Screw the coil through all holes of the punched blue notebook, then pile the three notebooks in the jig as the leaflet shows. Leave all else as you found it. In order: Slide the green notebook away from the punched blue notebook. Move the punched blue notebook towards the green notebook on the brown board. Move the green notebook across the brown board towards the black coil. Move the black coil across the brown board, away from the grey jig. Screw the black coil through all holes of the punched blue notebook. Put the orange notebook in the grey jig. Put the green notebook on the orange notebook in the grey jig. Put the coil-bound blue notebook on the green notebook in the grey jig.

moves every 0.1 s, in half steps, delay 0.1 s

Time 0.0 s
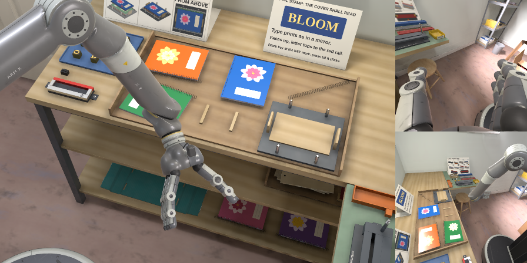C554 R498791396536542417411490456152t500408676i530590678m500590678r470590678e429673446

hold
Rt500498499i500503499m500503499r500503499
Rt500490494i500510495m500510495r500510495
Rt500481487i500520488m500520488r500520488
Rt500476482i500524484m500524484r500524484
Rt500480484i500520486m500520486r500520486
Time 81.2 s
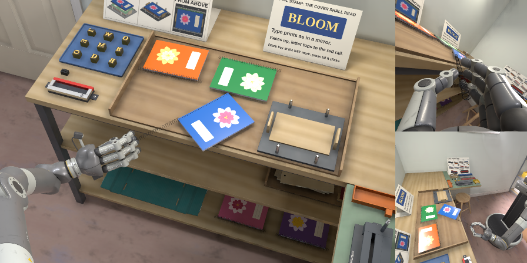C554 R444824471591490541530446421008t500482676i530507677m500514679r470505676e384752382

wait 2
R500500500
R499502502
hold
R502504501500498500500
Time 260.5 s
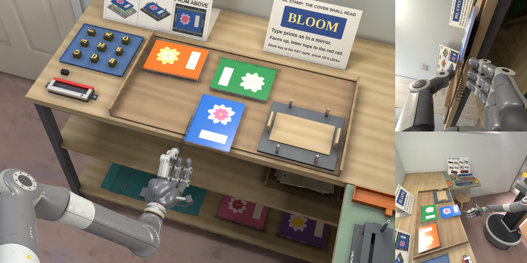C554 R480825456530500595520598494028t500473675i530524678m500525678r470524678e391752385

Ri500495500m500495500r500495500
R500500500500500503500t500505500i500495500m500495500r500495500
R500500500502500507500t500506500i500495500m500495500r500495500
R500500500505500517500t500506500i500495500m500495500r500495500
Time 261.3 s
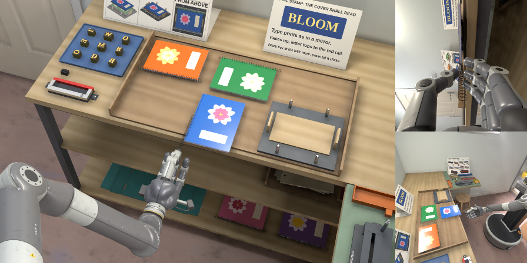C554 R480825456531500595484599505009t500483677i530513678m500516679r470513678e395749387

R499500502533500600500i500494500r500495500e555460521
R500500503533500600500t500505498i500499499m500496499r500499499
R502500501533498600500t500509497i500499499m500494499r500499499
R502500501533498600500t500512496i500499498m500493498r500498498
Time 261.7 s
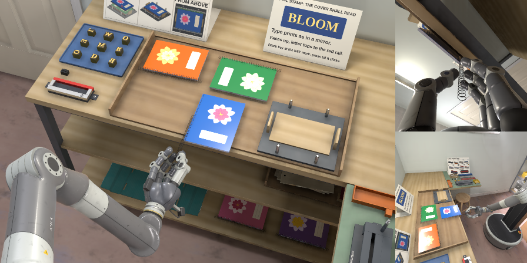C554 R480825456531500595421555526009t500483676i530508678m500516678r470509678e407740391

R502500501532498602500t500511496m500492498e574466510
R502498501532498602500i500498499m500491497
R500498500533498600500m500490497
R500500500533500600500r500499500
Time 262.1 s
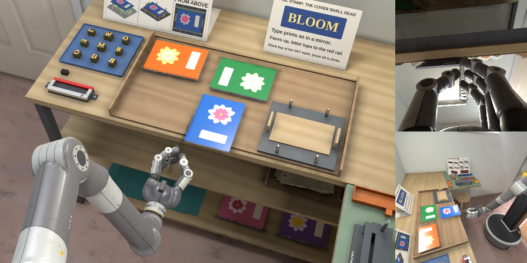C554 R480824457531500595407477530007t500486676i530507676m500517679r470507676e422733394

R502500501533500600500
R502500501533498600500
R500502500534498601500
R502500501534498601500
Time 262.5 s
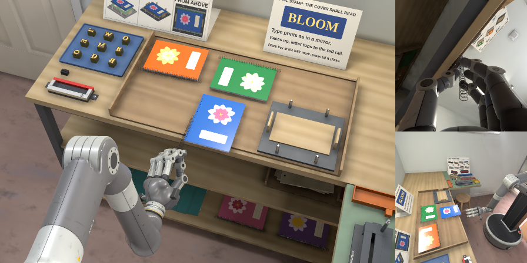C554 R480825457531500595453413515007t500486676i530506676m500517679r470506676e440728393

R502500501533498600500
R501500498532498602500
R501502498532496602500
R501502498533498600500e576508466
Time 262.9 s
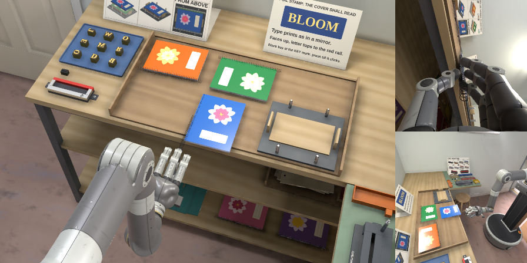C554 R480824457532500595528405490007t500486676i530506676m500517679r470506676e459726387

R500502500533498600500
R499502502534498601500
R503500500533498600500e569516455
R501500498533496600500
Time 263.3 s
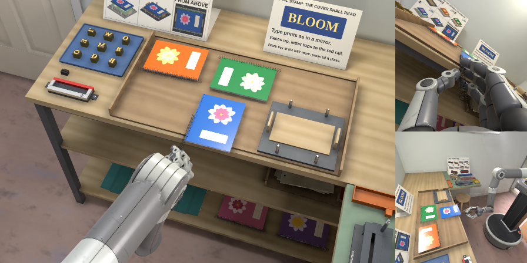C554 R480824457532500595585457471007t500486676i530506676m500517679r470506676e476729379

R498502499533496600500e559526452
R500502500533498600500t500508497m500489496
R500502500532498602500
R500502500533498600500e547536448
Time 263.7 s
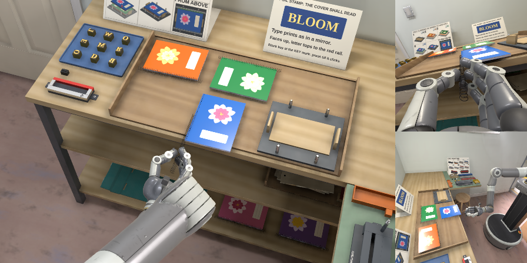C554 R480824458532500595588536471007t500486676i530506676m500517679r470506676e490734368

R498502499533498600500
R498502499533498600500e542542441
R501500498531498593500
R500502500521498557500e518524468
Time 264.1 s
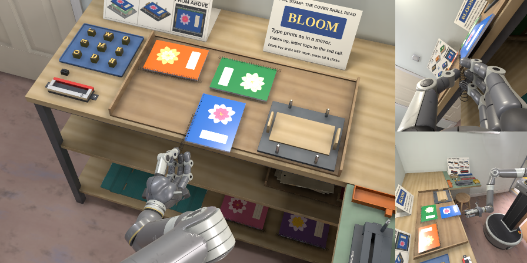C554 R480824458532500595536592488007t500486676i530506676m500517679r470506676e500742355

R498500499508498519500
hold
hold
Rt500506498m500491497e502502497
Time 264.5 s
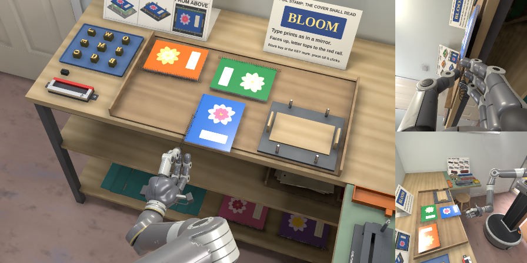C554 R480824458531500595520598494007t500486676i530506676m500517679r470506676e502746351

R500502500500500497500t500502499m500497499e506508489
R500500500498500496500t500499500i500501500m500501500r500501500e507512485
R500500500498500493500t500498500i500503500m500502500r500503500e505504491
R500500500495500483500t500497500i500504500m500503500r500504500e499500502
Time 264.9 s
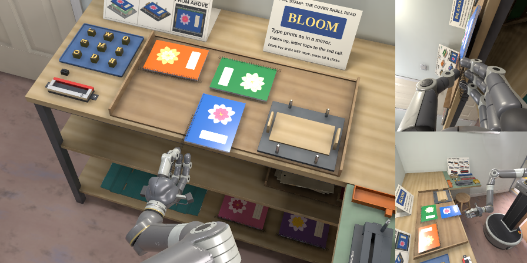C554 R480824457531500595522597493010t500485676i530506676m500518679r470506676e503747349

R500500500490500471500t500496499i500505500m500504499r500505500
R500500500481500444500t500489499i500514501m500510499r500514501
R500500500472500414500t500490500i500514502m500506500r500514502e471458553
R498500499469500401500m500503500
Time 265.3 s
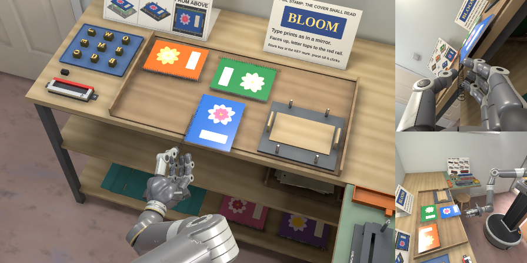C554 R480825457530500595553583483022t500478676i530515677m500524678r470515677e502745352

R500498500467500400500t500497500i500506501m500499500r500506501e458456559
R500500500467500400500t500499500
R499498502468502398500i500502500e448464556
R498500499468502398500
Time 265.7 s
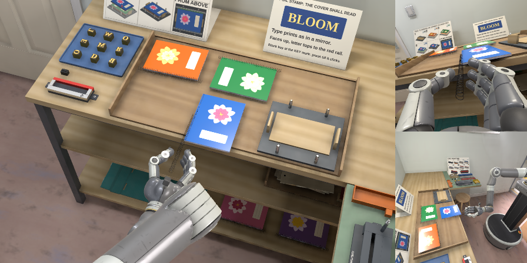C554 R480825457530500596594516471028t500474676i530524678m500525678r470524678e493735365

R498500499467502400500e436474554
R500502500467502400500
R499500502467502400500
R500500500467502400500e431484545
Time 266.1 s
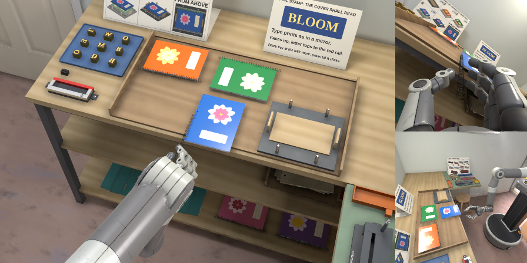C554 R480825457530500596575439476028t500474676i530524678m500525678r470524678e479729377

R501500498467502400500
R498500499467502400500e423490539
R498500499467502400500
R498500499468502398500e415500532
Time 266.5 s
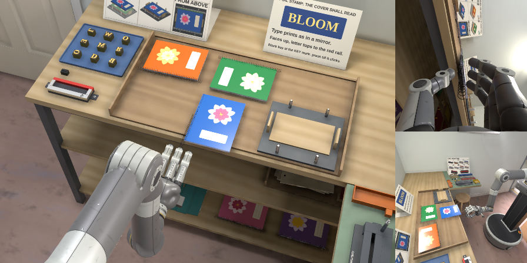C554 R480824457529500596509400497028t500474676i530525678m500525678r470524678e463726385

R498502499468502398500
R500500500467502400500
R501500498467502400500
R500500497467502400500
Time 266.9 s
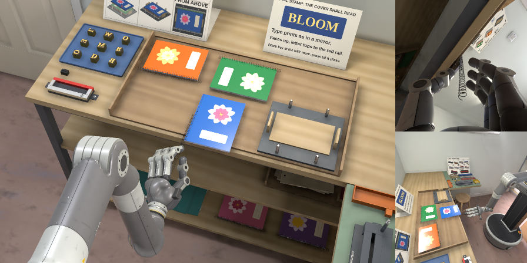C554 R480824457529500596436425519028t500474676i530525678m500525678r470524678e445727392

R498502499468502398500
R498502499468502398500
R500502497469502401500
R500502497469502401500
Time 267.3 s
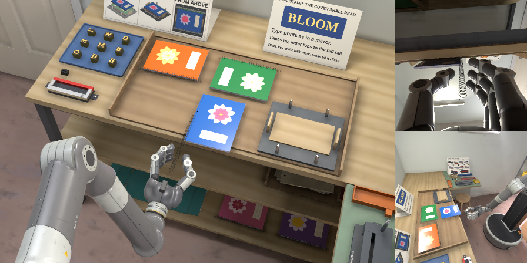C554 R480824457529500596404498529028t500474676i530525678m500525678r470524678e427731394

R501500498468502398500
R501502498468502398500
R500502497469502401500
R500502497467502400500
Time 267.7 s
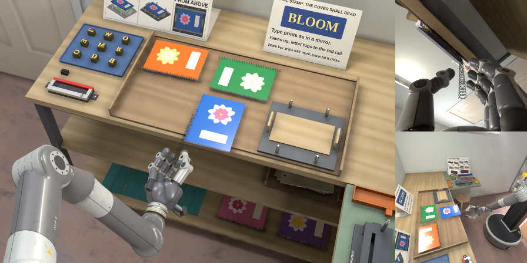C554 R480824456529500596433572520028t500474676i530525678m500525678r470524678e410739392

R500502497468502398500
R500502497470502400500e448542479
R500502497471502408500
R501502498482502442500
